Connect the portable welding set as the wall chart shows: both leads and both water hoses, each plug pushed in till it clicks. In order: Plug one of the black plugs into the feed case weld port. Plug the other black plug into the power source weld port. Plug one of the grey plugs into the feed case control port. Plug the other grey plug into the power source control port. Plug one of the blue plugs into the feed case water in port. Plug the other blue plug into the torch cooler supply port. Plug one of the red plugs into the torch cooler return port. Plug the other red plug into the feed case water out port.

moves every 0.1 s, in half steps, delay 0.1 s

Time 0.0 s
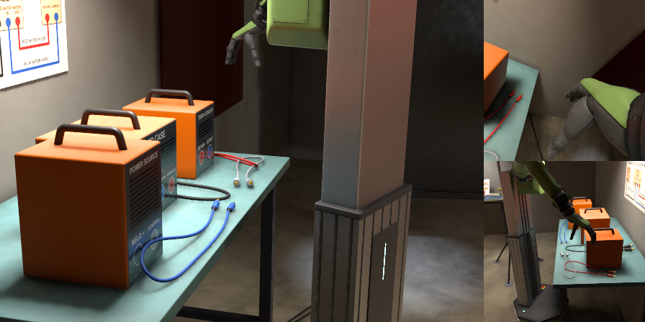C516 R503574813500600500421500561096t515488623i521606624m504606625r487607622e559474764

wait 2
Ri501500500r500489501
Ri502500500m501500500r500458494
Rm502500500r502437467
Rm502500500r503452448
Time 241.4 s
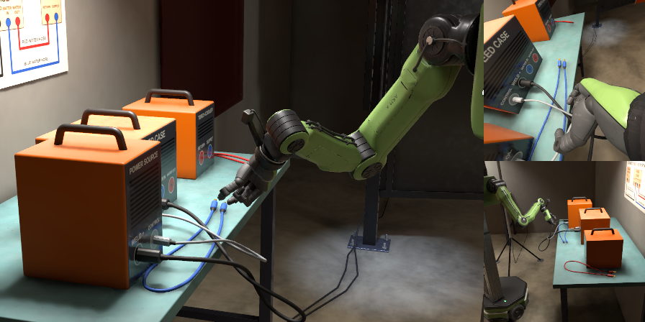C516 R491621601429569488525542587036t515511613i515582613m507543574r490540566e568602630

R451534571515520481500
R455534579516522479500
R463532585514522478500
R475532589514524478500
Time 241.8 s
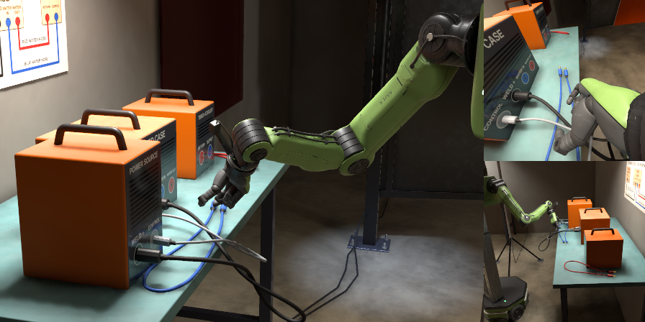C516 R481628616438578504542528586036t515511613i515582613m507543574r490540566e560599628

R484530593513524477500
R494530594511526476500
R503528591509526475500
R510522576507522478500
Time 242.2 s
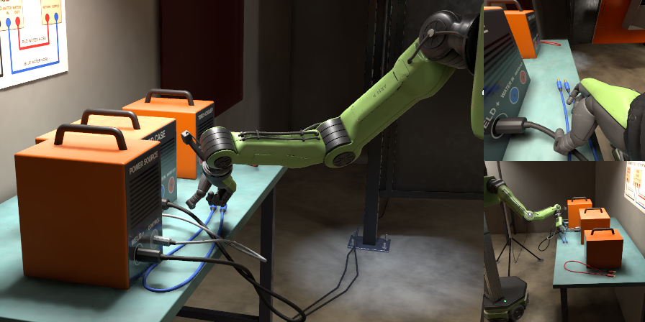C516 R478637638457587523562510578036t515511613i515582613m507543574r490540566e551593627

R513514553505516484500
R509506527502508491500
hold
hold
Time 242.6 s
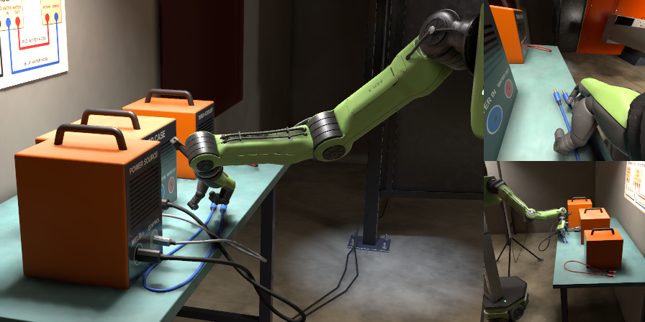C516 R480639648469591529570501572036t515511613i515582613m507543574r490540566e549590627

hold
R502510504500502500500
R501520506498502499500
R502528504497502498500
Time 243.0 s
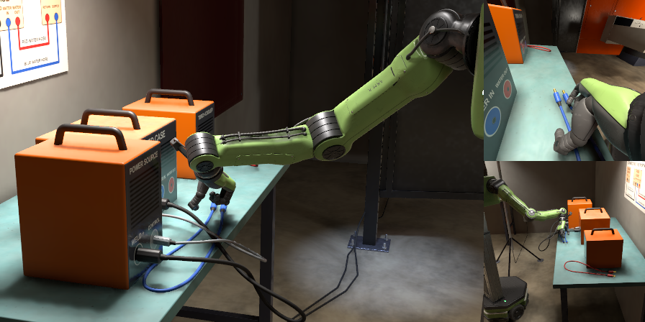C516 R480641648469591529571501571036t515511613i515582613m507543574r490540566e549590627

R500530503495500496500
R502526501495500496500
R499514502497502498500
R494506501495502496500
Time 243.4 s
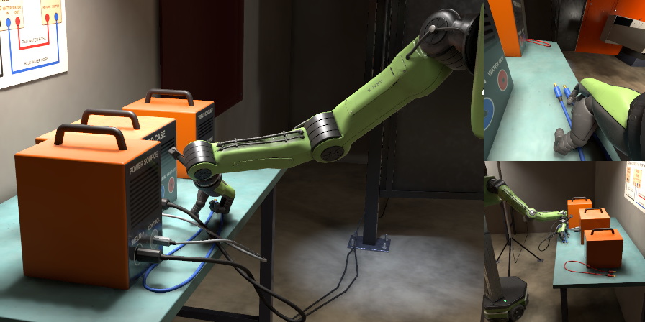C516 R480646649472592527571501570036t515511613i515582613m507543574r490540566e547591624

R489502501494502495500
R480502503493502500500
R475498503493502502500
R475496503494502505500
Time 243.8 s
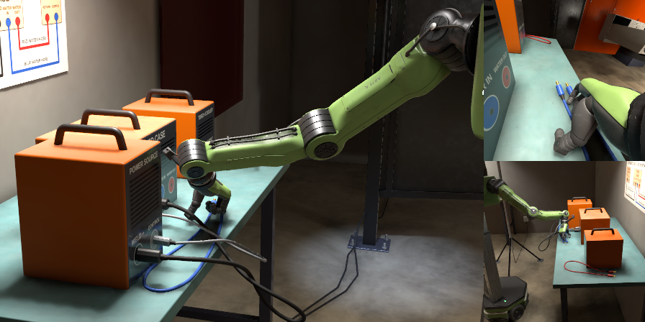C516 R477647649474594523572503569036t515511613i515582613m507543574r490540566e544588622

R479496504494502505500
R488498503
hold
hold
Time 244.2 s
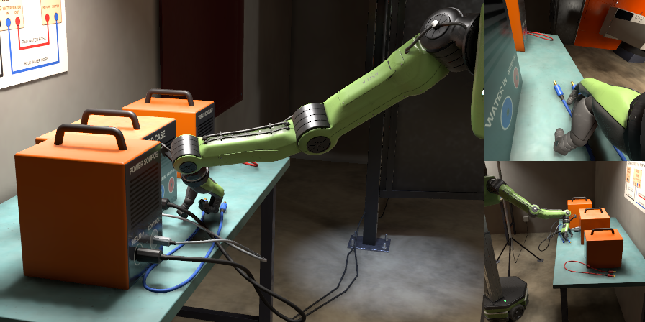C516 R473646650472594520573507568037t515511613i515583614m507543574r490540566e540585620

hold
R505488504503506502500t501507494i502492494
R507478508506510505500t501512494i502488494
R511478516508514506500i501490496
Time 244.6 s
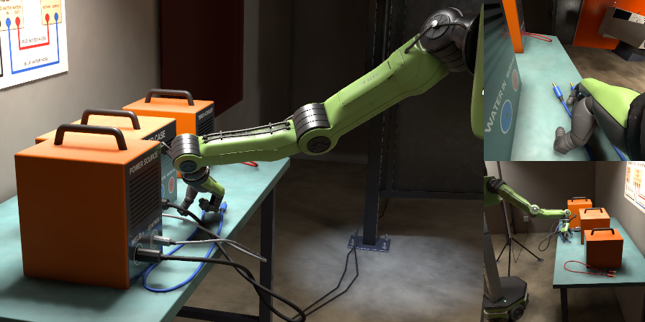C516 R474645651472593523575507566029t516516609i516577610m507543574r490540566e540585620

R516482522511518509500t500504499i500497499
R519488527513520510500t500502499i501494498m500500499r500500499
R519492527513520510500t500499500i500498500m499500500r500499500
R515494524510516510500t501501500r500500501
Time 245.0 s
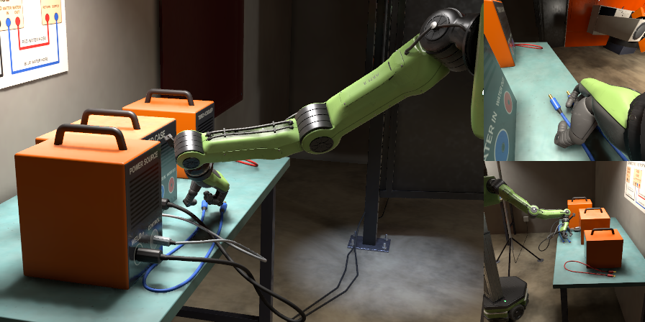C516 R477641656470589534582506557018t516523606i517568607m507544574r490540566e542585623

R511496516507512508500t501505499i501496499r500500499
R507500508505506504500t501512496i502488495m500500497r500500497
R503500502t500501500i500501500m501500500r500501500
Rr500500501
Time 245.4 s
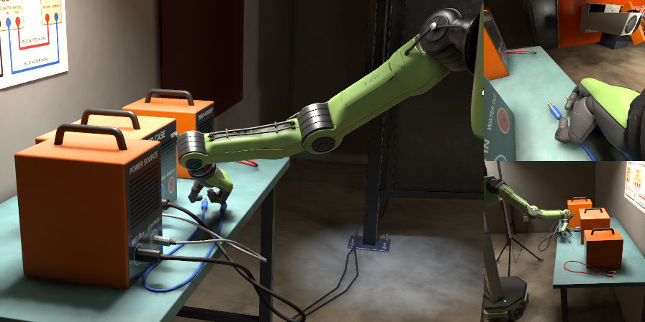C516 R479641659468586540586508551007t517530605i518562605m506543572r490540564e543586625

Rm500500502
hold
hold
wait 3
R495514504496502502500
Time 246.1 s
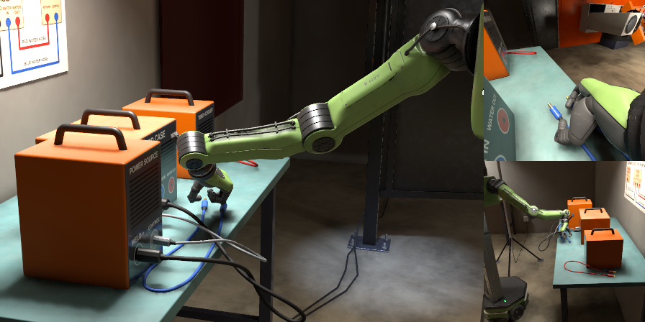C516 R479641659468586540586508551015t517526606i517568607m506543574r490540566e543586625

R493528510493504502500
R494536508493504502500
R498536503493502502500
R499522502
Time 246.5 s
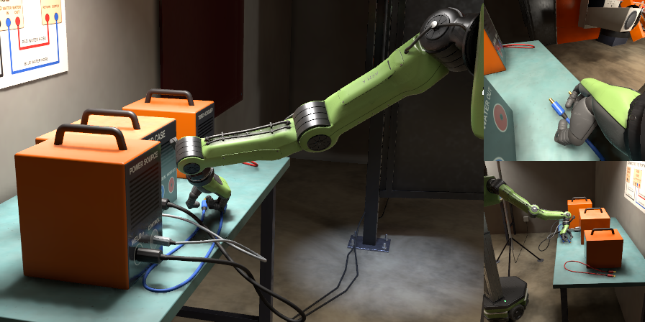C516 R478647660468587537587511549015t517526606i517568607m506543574r490540566e541584623

hold
R500500500
hold
Rt500504500i500497501
Rt500505500i500496501
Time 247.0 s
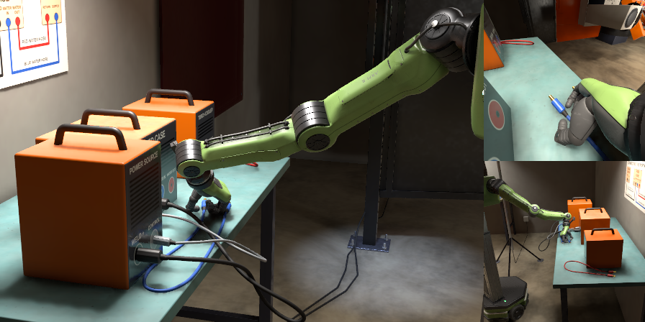C516 R478648660468587536587512548015t517526606i517568607m506543574r490540566e540584621

Ri500496501
Ri500495500
Ri501495500
Rt501502500i501495500
